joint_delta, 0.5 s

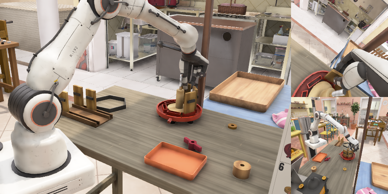R joints -5 33 82 16 36 -46, 788 134 129, 1 3 -100, 91 41 2, 18, tips 21 45 177, 33 83 179, 9 84 178, -14 60 81, -32 59 74. Torso joints 461. Base. Camera -152 -791 589, 56 74 -37, 80 -59 2

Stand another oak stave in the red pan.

R500500500500500500502t501501499i500504499m500503500r500496510l502497510 B500500500
